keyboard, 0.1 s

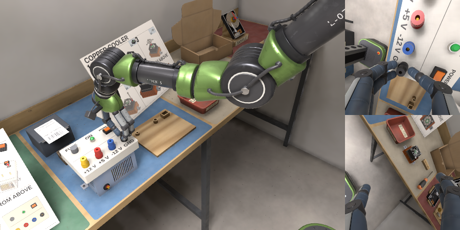R 364 486 888, -44 81 39, -21 -51 83, 126, tips 0 -75 146, 12 74 147, -12 74 147. L -193 560 620, 19 97 -13, -80 23 55, 21, tips 0 19 145, 12 -18 146, -12 -18 146. Base. Camera 703, -4 63 78, 100 7 0

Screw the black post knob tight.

L> x1
